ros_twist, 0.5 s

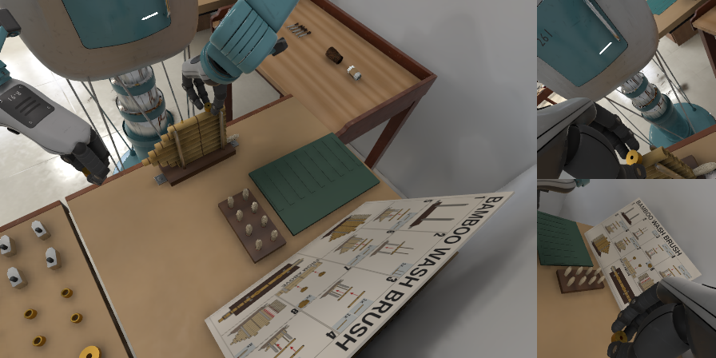R 476 -195 220, 0 0 -100, 87 49 0, 10, tips 16 33 124, 24 57 126, 6 58 125. L 396 40 158, 1 1 -100, 97 26 1, 16, tips 16 -31 124, 24 -62 125, 7 -63 125. Base. Camera 802 -163 586, -39 39 -84, 60 80 9

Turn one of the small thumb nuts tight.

right_twist: {linear: {x: 0.000, y: 0.000, z: 0.000}, angular: {x: 0.00, y: 0.00, z: 0.00}}
right_gripper: {position: 0.000}
right_thumb: {thumb_x: 0.000, thumb_y: 0.000, thumb_z: 0.000}
right_index: {index_x: 0.000, index_y: 0.000, index_z: 0.000}
right_middle: {middle_x: 0.000, middle_y: 0.000, middle_z: 0.000}
left_twist: {linear: {x: -0.002, y: 0.002, z: -0.001}, angular: {x: 0.00, y: 0.00, z: 1.99}}
left_gripper: {position: 0.018}
left_thumb: {thumb_x: 0.000, thumb_y: 0.002, thumb_z: 0.000}
left_index: {index_x: 0.000, index_y: -0.002, index_z: 0.000}
left_middle: {middle_x: 0.000, middle_y: -0.002, middle_z: 0.000}
cmd_vel: {linear: {x: 0.000, y: 0.000}, angular: {z: 0.000}}
